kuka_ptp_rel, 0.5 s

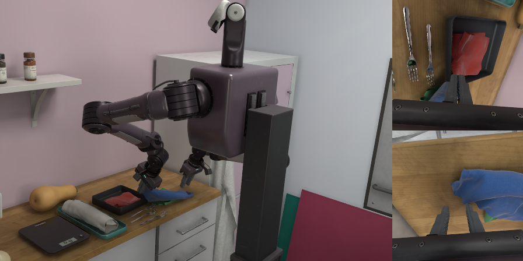R joints -18 8 3 106 -19 -64 19, 435 -256 924, 38 -1 -93, -1 100 -1, 30. L joints 73 20 -116 102 -42 -51 67, 449 11 971, 53 -10 -84, 85 2 53, 2. Torso joints 941. Base. Camera -739 1156 1708, 60 -75 -27, -77 -64 6

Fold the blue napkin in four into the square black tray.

R: PTP_REL {A1 3.69, A2 -3.93, A3 4.20, A4 4.07, A5 -9.13, A6 -9.19, A7 -3.30}
R: GRIP(36.3)
L: PTP_REL {A1 0.56, A2 0.81, A3 0.43, A4 0.64, A5 -0.56, A6 0.39, A7 -0.05}
L: GRIP(2.6)
